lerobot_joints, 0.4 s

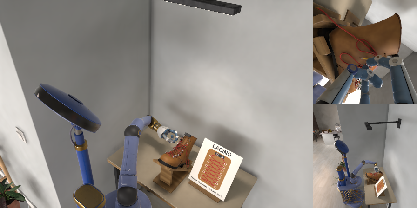R joints -38 51 -18 70 -52 103 123, 554 30 994, -6 -98 -21, 1 -21 98, 19, tips 0 27 99, 11 7 132, -11 7 133. Torso joints 432. Base. Camera -517 -618 2174, 65 50 -57, 62 -79 2
{"j1.pos": -38.3, "j2.pos": 51.4, "j3.pos": -17.5, "j4.pos": 70.4, "j5.pos": -52.2, "j6.pos": 103.2, "j7.pos": 123.4, "grip.pos": 14, "thumb_x.pos": 0.0, "thumb_y.pos": 26.9, "thumb_z.pos": 99.2, "index_x.pos": 11.2, "index_y.pos": 6.6, "index_z.pos": 132.5, "middle_x.pos": -11.1, "middle_y.pos": 6.7, "middle_z.pos": 133.1, "t1.pos": 432.0, "forward.pos": 0.0, "left.pos": 0.0, "turn_left.pos": 0.0}

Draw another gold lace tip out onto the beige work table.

{"j1.pos": -39.3, "j2.pos": 46.5, "j3.pos": -17.1, "j4.pos": 78.0, "j5.pos": -54.0, "j6.pos": 96.9, "j7.pos": 125.8, "grip.pos": 13, "thumb_x.pos": 0.0, "thumb_y.pos": 26.9, "thumb_z.pos": 97.4, "index_x.pos": 11.5, "index_y.pos": 6.2, "index_z.pos": 133.0, "middle_x.pos": -10.9, "middle_y.pos": 6.4, "middle_z.pos": 132.9, "t1.pos": 432.0, "forward.pos": 0.0, "left.pos": 0.0, "turn_left.pos": 0.0}
